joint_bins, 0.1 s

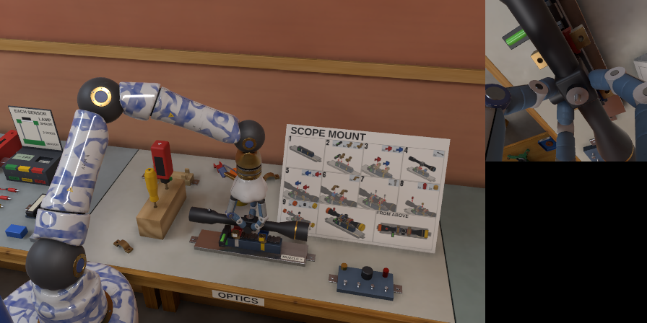R joints 0 41 -63 100 38 66 -16, 375 -326 107, -4 0 -100, 50 -87 -2, 27, tips 0 -17 144, 27 16 146, -14 7 146. Torso joints 487. Base. Camera -489 -524 915, 80 20 -57, 22 -98 -3

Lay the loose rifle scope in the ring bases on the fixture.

129 129 129 129 129 126 127 22 128 128 128 128 128 128 128 128 128 128 128 128 128
